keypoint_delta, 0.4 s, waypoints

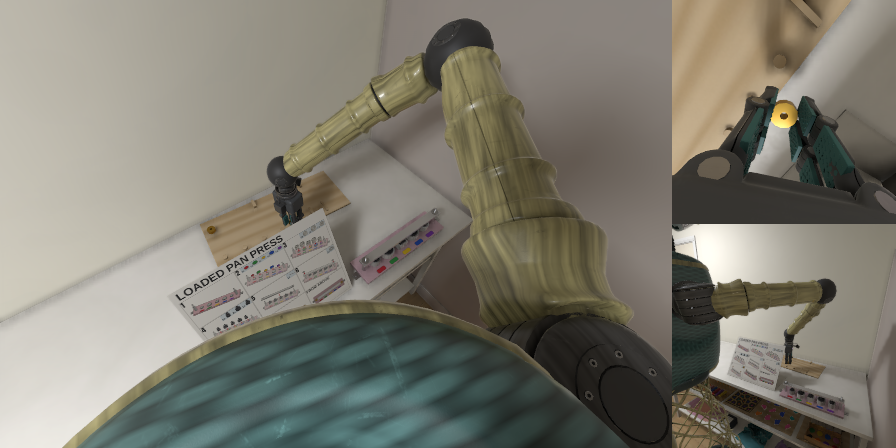R -150 775 570, -1 100 1, 80 1 -60, 25. Base. Head -20 54. Camera 858, 0 81 58, 100 0 0

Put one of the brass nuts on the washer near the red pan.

R647475491507500493494500507 B500500500 E500500
